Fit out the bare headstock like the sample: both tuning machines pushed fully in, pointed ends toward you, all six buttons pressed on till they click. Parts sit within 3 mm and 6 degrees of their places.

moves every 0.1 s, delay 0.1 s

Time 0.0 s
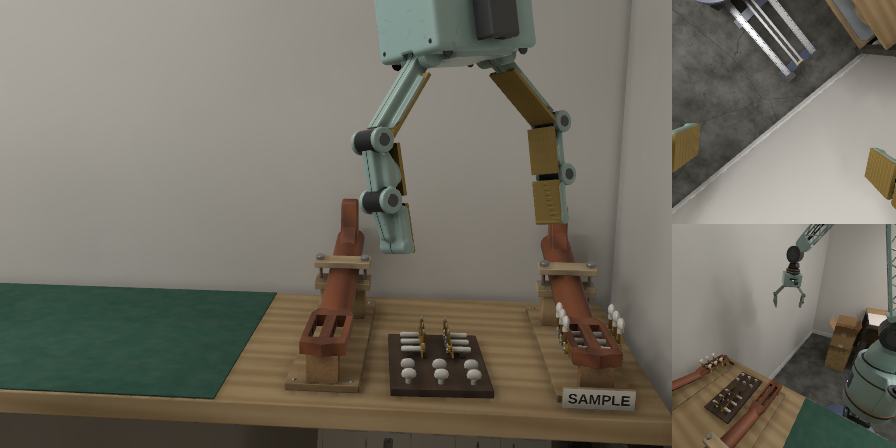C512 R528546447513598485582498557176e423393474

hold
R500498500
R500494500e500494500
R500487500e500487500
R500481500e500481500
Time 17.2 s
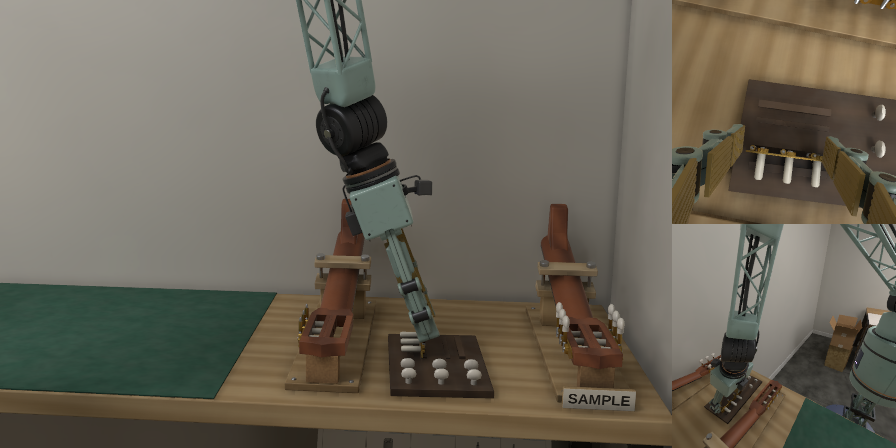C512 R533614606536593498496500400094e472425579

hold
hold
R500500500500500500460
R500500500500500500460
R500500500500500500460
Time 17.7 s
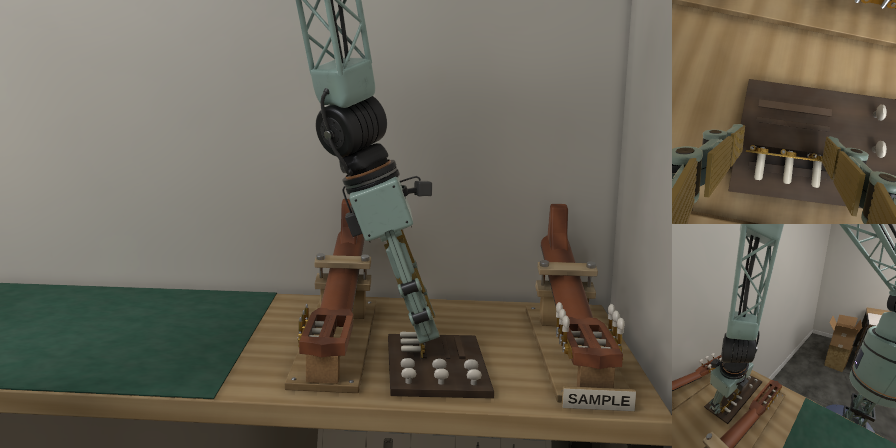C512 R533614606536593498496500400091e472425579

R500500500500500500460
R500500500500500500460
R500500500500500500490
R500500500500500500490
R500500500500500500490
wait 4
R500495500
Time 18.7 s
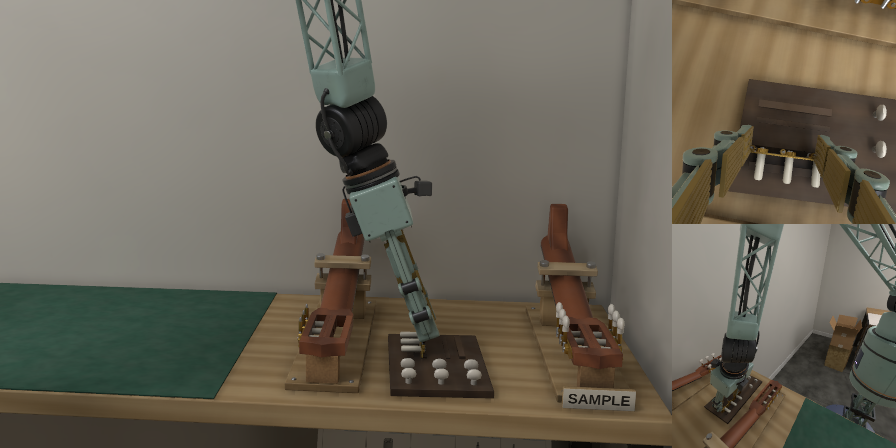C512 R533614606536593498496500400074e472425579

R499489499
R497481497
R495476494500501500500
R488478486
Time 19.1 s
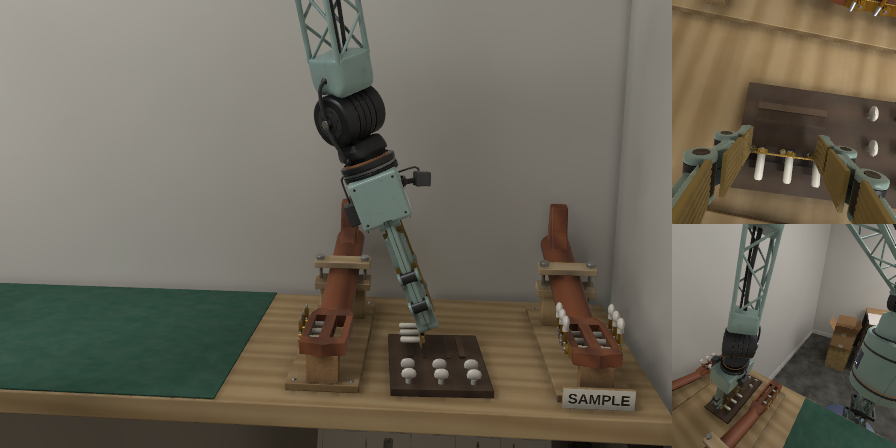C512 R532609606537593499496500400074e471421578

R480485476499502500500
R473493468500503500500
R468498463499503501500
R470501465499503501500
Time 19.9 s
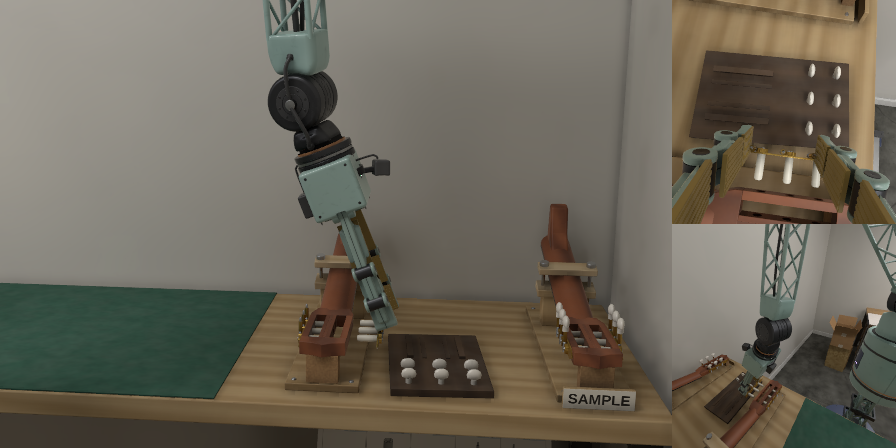C512 R514603585537593497490501400074e466409571

hold
hold
hold
R497499501
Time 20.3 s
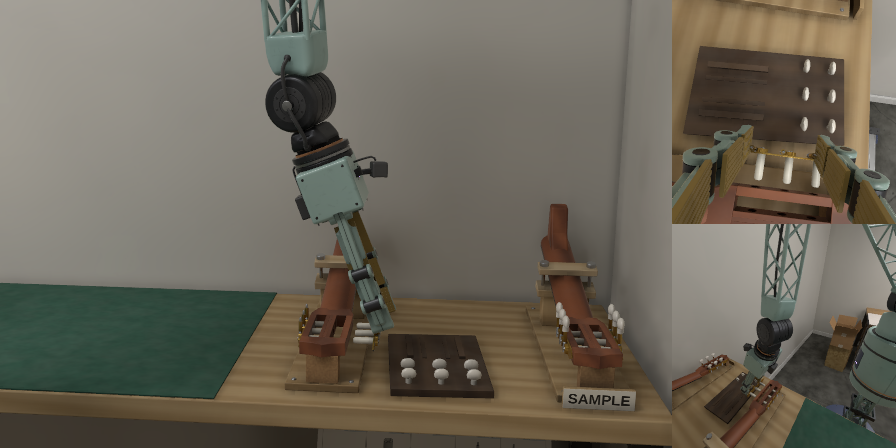C512 R513604584536593496490500401074e466409572

R494499501
R494499501
R495500500
R495501500
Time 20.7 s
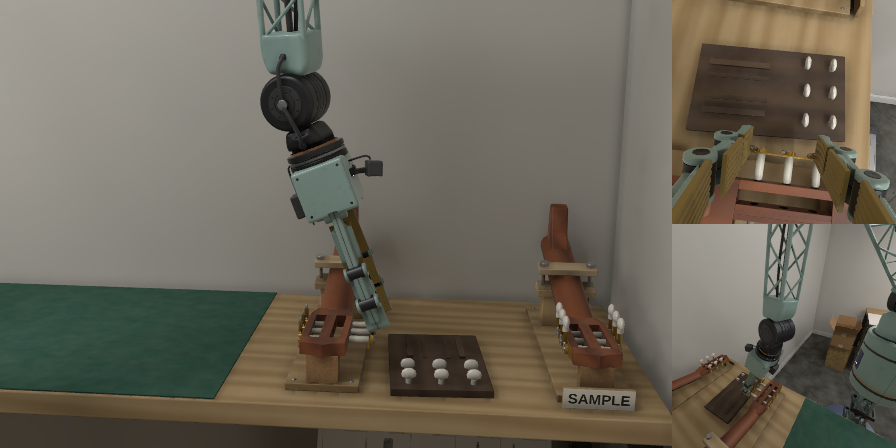C512 R511603585536593496490500400074e464409573

R495500500
hold
R499500500
hold
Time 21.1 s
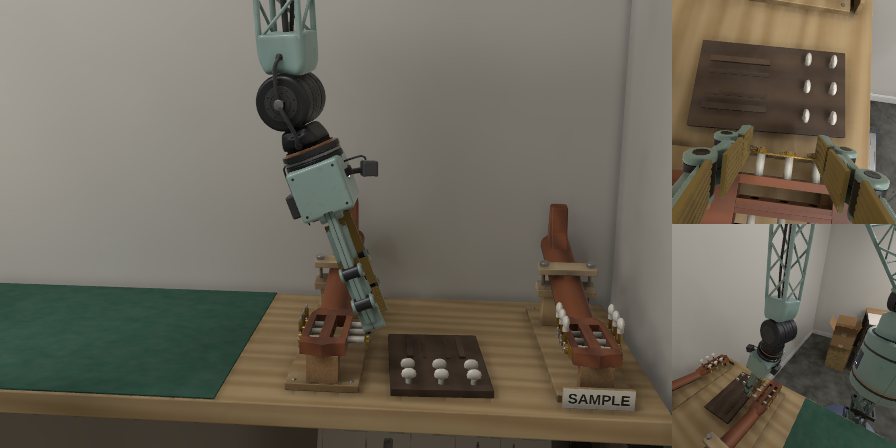C512 R510603585536593496490500400074e464409573

hold
R497500500
R494500501
R491500501
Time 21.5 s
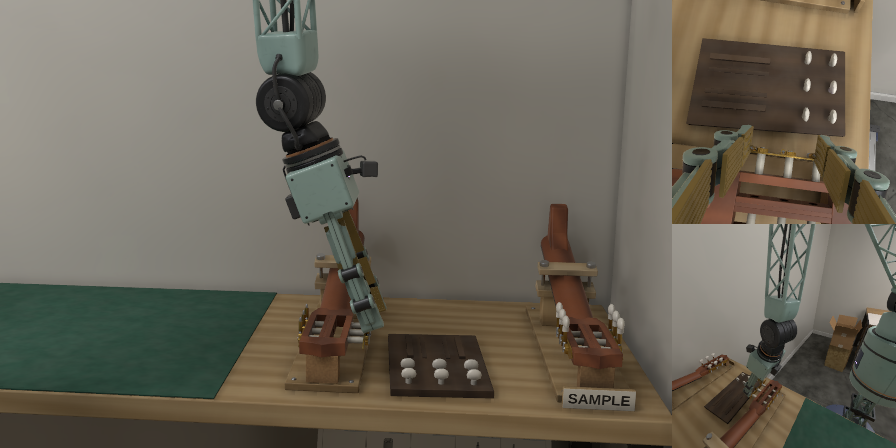C512 R509604585536593496490500401074e463409573

R489500501
R489500501
R490500501
R493501500
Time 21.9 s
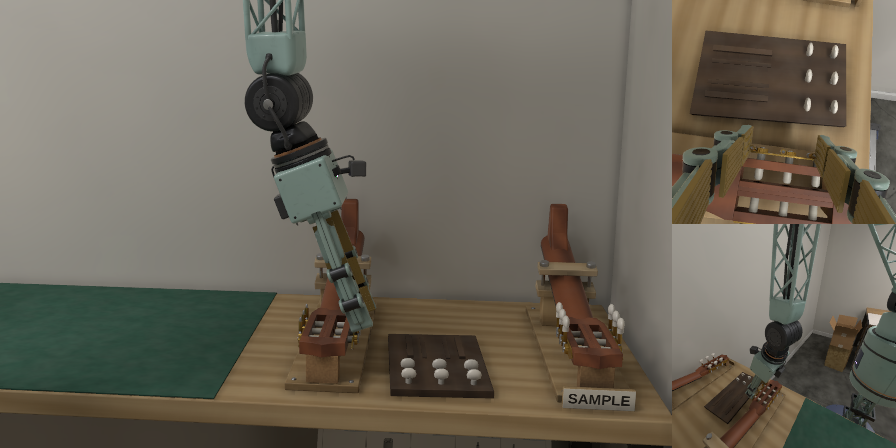C512 R505604586536593496490500400074e461408576

R495501500
hold
hold
R499500500500499500519
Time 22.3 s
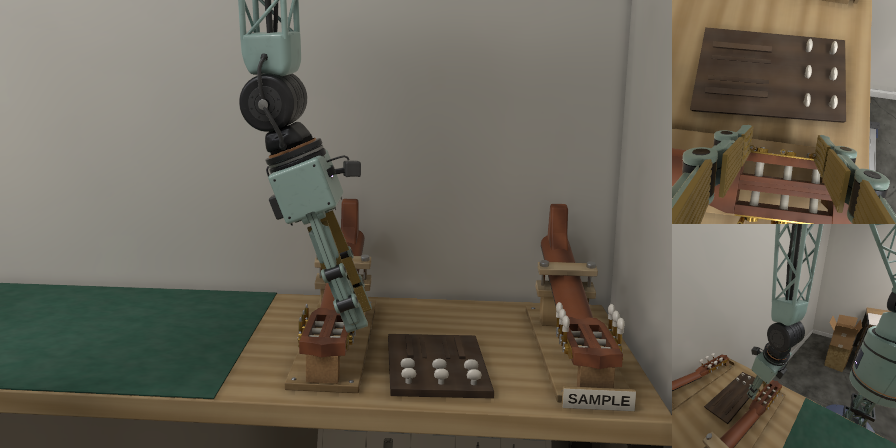C512 R504604586537593496490500401074e460408576

hold
hold
R499500500500500501500
R500500500
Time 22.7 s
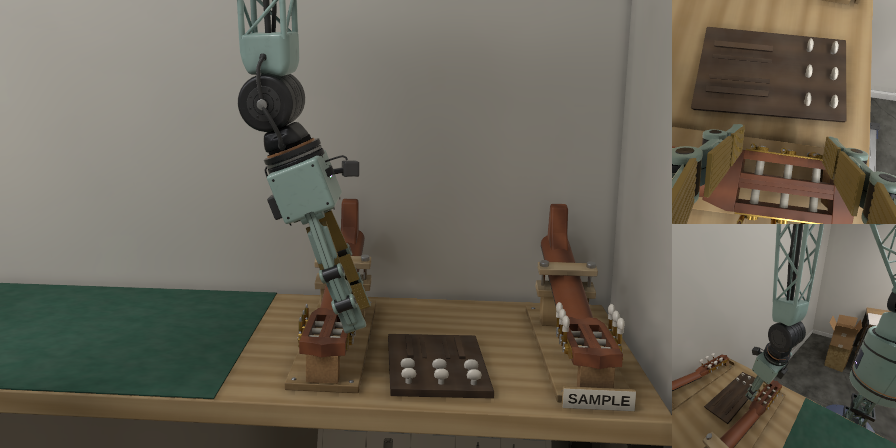C512 R503604586537593496490500400094e460408576

R501495500
R501489500
R501484500
R501483500
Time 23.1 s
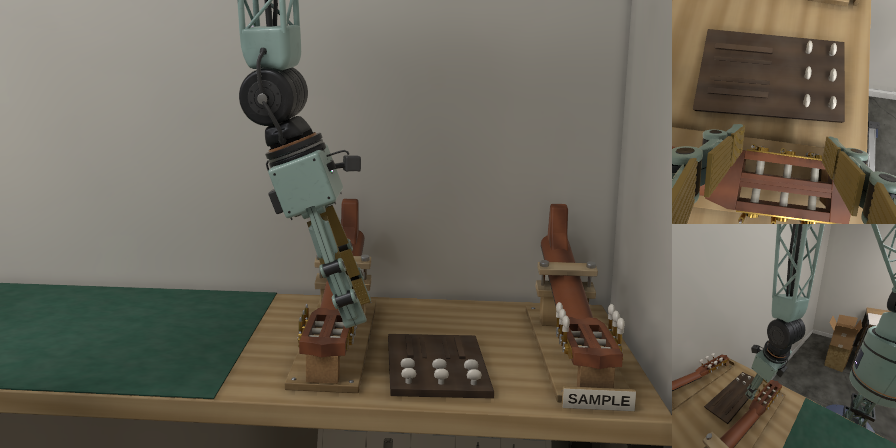C512 R504600586536593496490500400094e459405574

R501489500
hold
hold
hold
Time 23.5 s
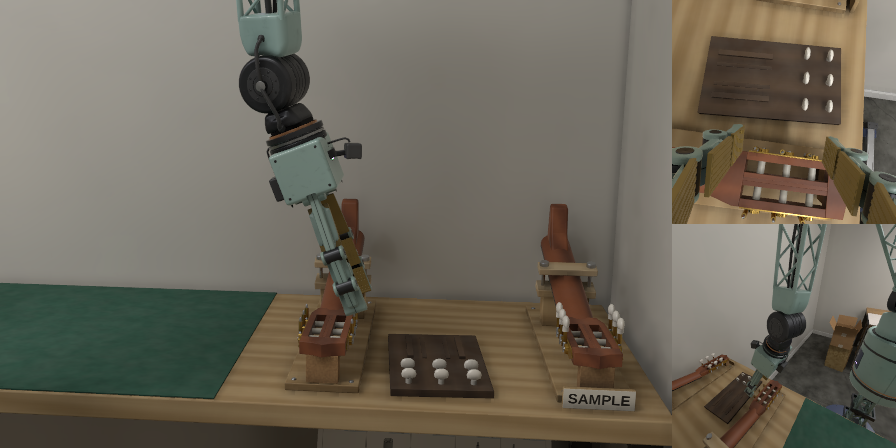C512 R504597586536593496490500400094e457402572

hold
R508500496500500500460
R516501492500500500460
R527502486500499501460
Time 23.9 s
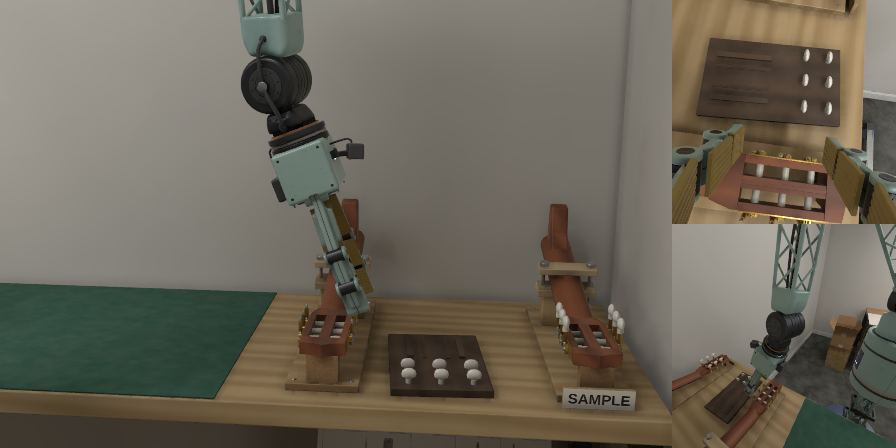C512 R506597585536593496490500400089e458403572

R532505484500498501460
R533510483500498501460
R529516486501498501470
R521522490501497500500
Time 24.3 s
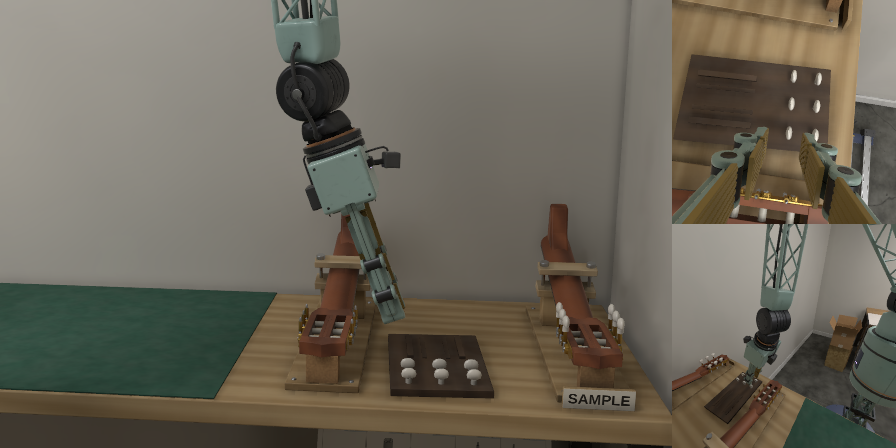C512 R520601577534594497493500400025e470407563

R515525493
R507523497500499500500
R503517500500499500500
R501509500
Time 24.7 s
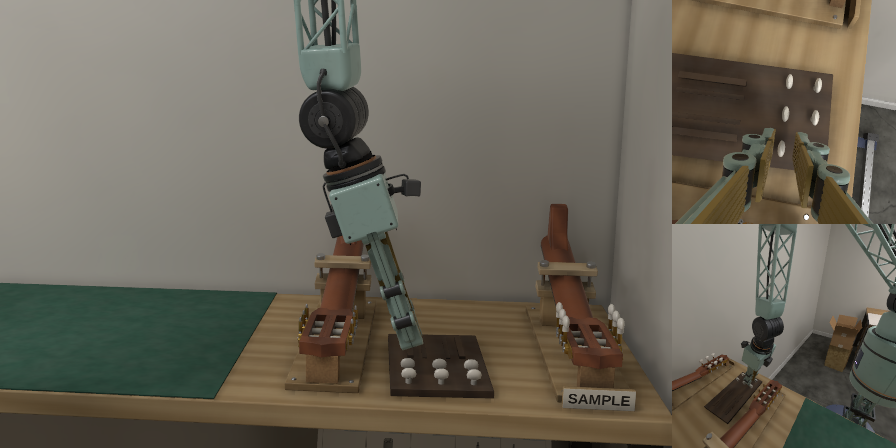C512 R524611575533594498495500400024e478415563

hold
R500500500
hold
R500501500
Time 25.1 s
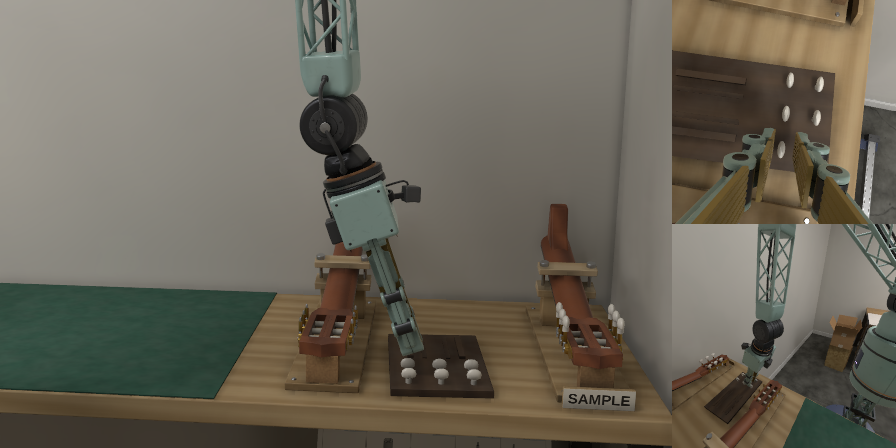C512 R524611575534594499496500400024e478416564

R499506500
R499511501
R499515501
R500514501
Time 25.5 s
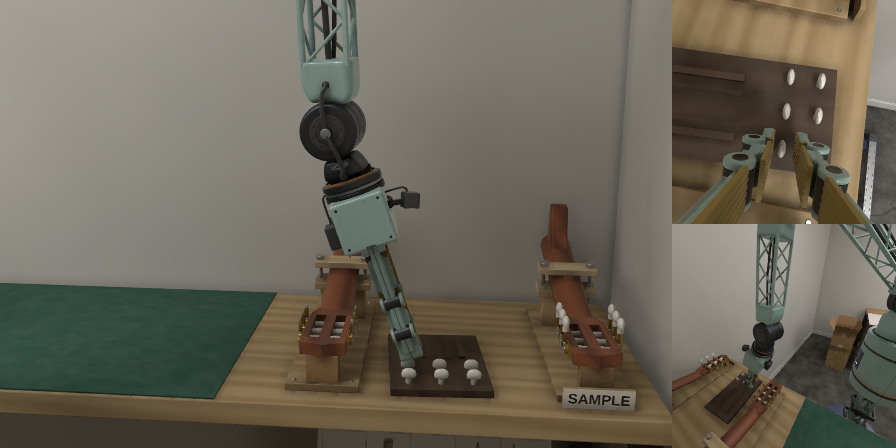C512 R523615576534594498495500400024e480419565

R500511500
R500508500
R500504500
hold
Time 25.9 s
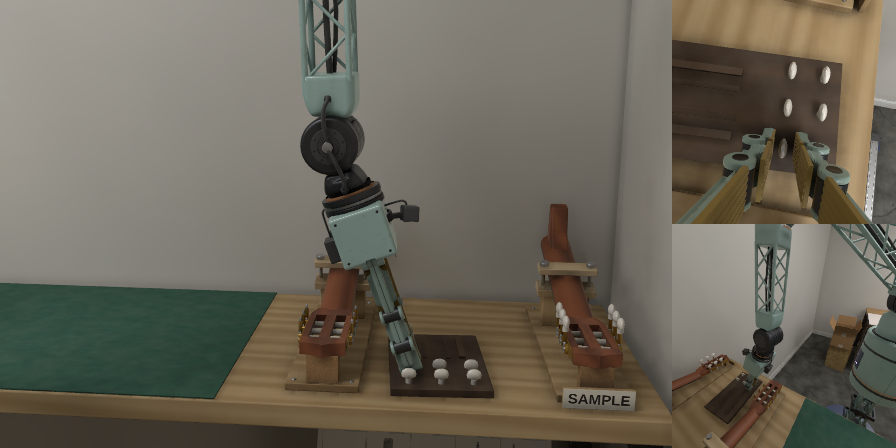C512 R524619576534594499495500400024e481423566

hold
R500500500
R500500500500500500476
hold
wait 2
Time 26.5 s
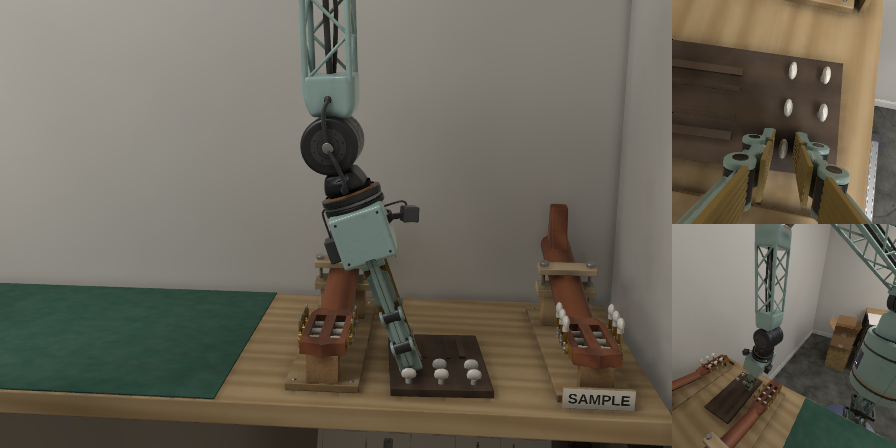C512 R523619576534594499495500400014e481423566

hold
hold
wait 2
R500495500
R500489500500498500500
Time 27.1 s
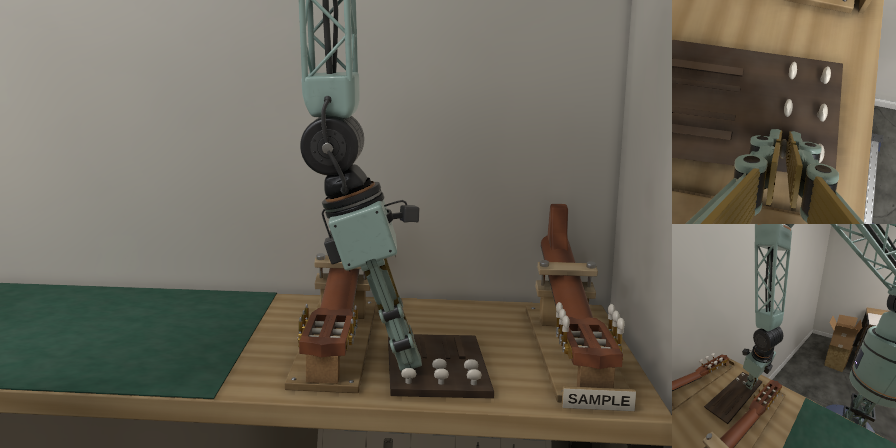C512 R523619576534594499495500400008e481422566

R499478500500491500500
R499471500500483500500
R497467501500477500500
R494467503500473501500
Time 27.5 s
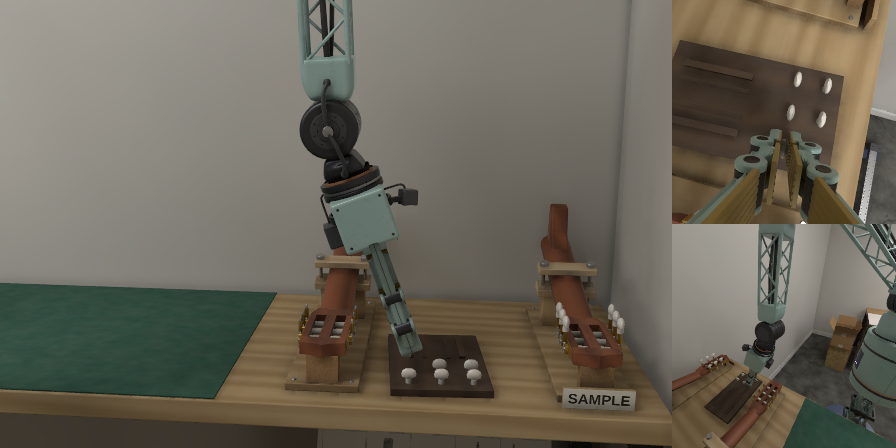C512 R523611576534594503508500400008e478415562

R489471506500473501500
R484474509500474501500
R480479511501474501500
R475486513501474501500
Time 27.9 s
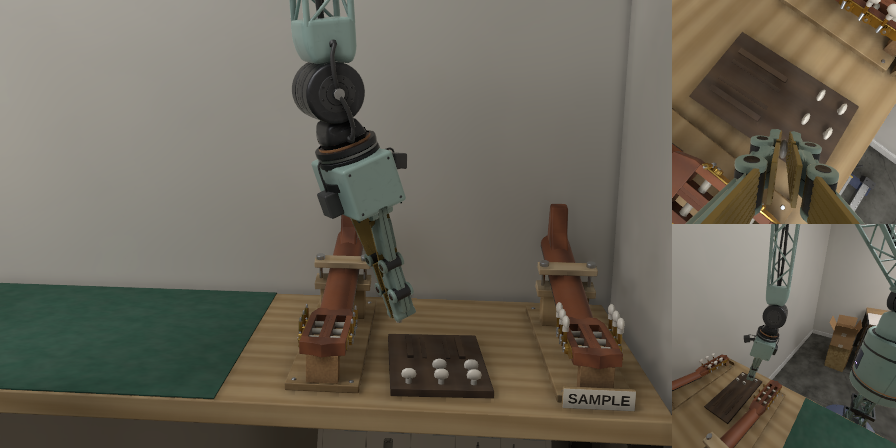C512 R519598578531594514544499410008e474403553

R472491514501474502500
R469497516500472502500
R467499517500470502500
R465501517501469502500
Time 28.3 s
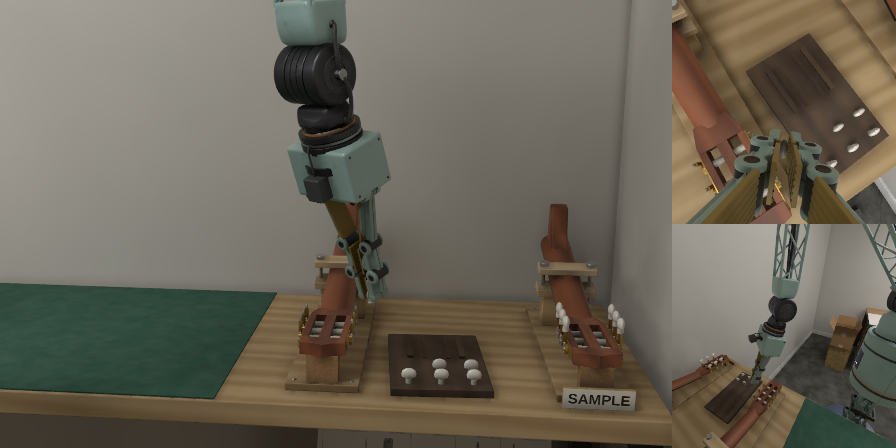C512 R508593584524594524575498433008e470398551

R463501518501468502500
R463502518501469502500
R463503518501472502500
R470507514501480502500
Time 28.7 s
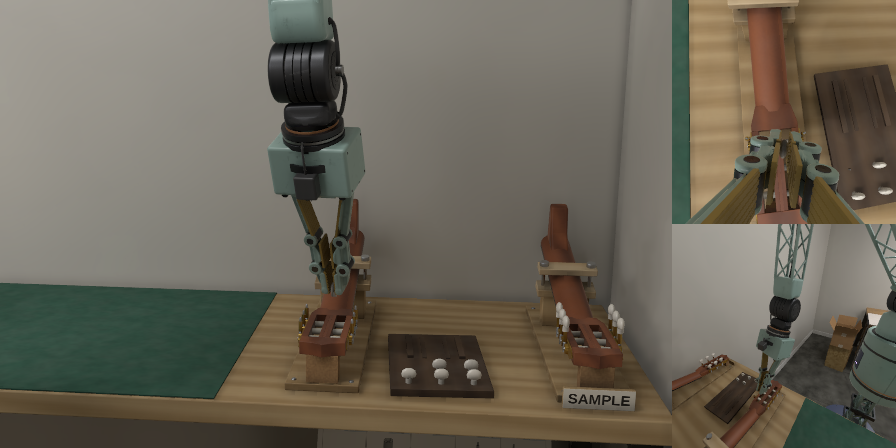C512 R494593591511594531596498472008e468397553

R481511509
R492511504
hold
R499501500
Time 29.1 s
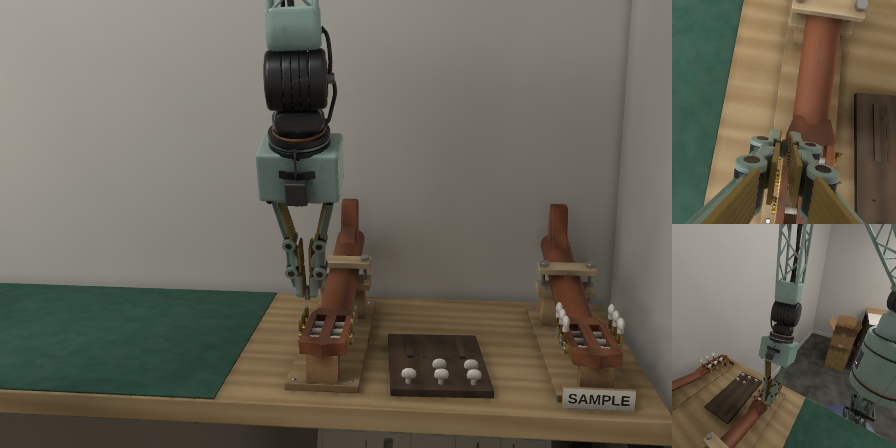C512 R485597595504594533599500489008e468400557

hold
hold
R500502501
R500503502
